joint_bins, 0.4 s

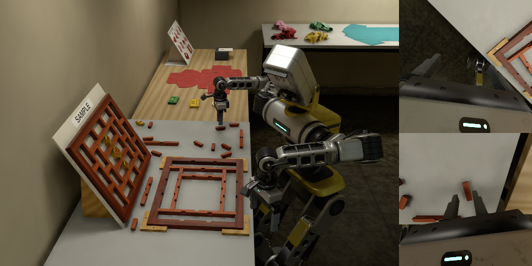R joints 96 137 -90 126 -91 95 6, 124 -513 56, 0 0 -100, -29 -96 0, 32. L joints -26 125 29 100 121 -83 26, 412 351 178, 0 0 -100, 0 -100 0, 110. Torso joints 345. Base. Camera 1000 1195 1028, -36 -80 -48, -91 42 -2

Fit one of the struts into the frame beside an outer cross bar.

128 130 123 127 125 124 124 75 128 128 128 128 128 128 128 255 128 128 128 128
